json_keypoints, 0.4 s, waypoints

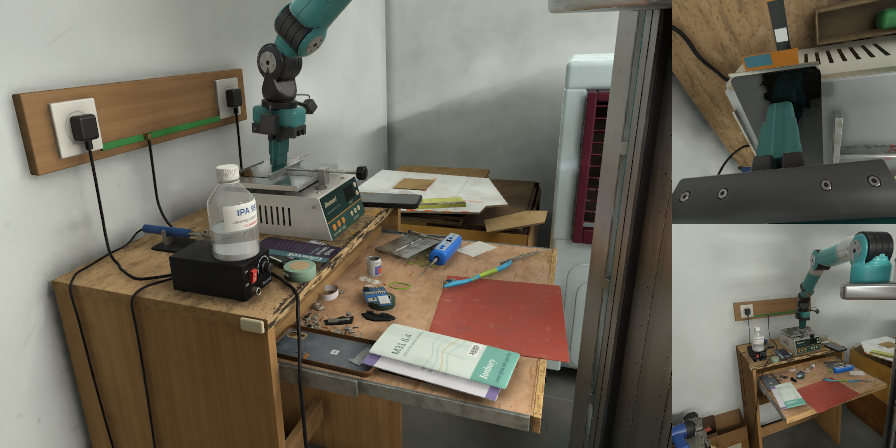R 594 -589 201, 7 -8 -99, -70 70 -11, 0. Camera 871 449 420, -34 -88 -32, -93 37 -5
{"arm": {"points": [584.6, -580.4, 320.4, 600.6, -596.4, 202.2, 586.5, -582.4, 200.1]}}

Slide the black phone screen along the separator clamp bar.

{"arm": {"points": [564.7, -592.0, 320.3, 580.6, -608.0, 202.0, 566.5, -593.9, 199.9]}}
